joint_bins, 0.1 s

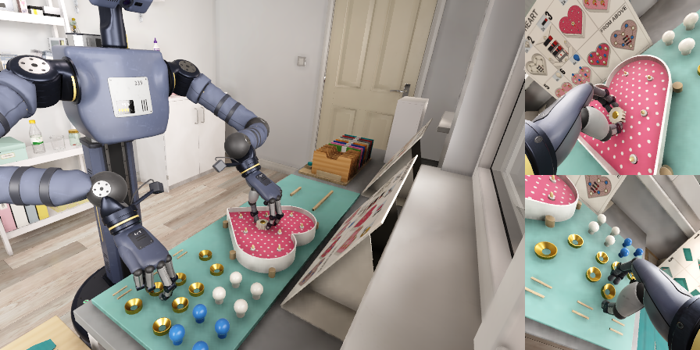R joints 54 50 -73 104 37 -60 53, 565 -210 29, 0 0 -100, 99 13 0, 41, tips 15 19 124, 23 75 126, 7 75 125, -10 40 66, -21 40 59. L joints 54 30 -67 99 25 -84 70, 584 108 56, 1 0 -100, -99 -15 -1, 27, tips 16 -25 124, 25 -68 125, 7 -67 125, -10 -43 56, -22 -42 50. Torso joints 647. Base. Camera 1021 -438 489, -59 71 -39, 76 65 6

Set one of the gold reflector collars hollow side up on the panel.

128 128 128 128 128 128 128 90 128 130 128 128 126 128 128 126 128 128 128 128 128 128 128 128 128 128 128 128 128 128 33 127 136 131 129 124 129 128 124 130 128 128 128 128 128 128 128 128 128 128
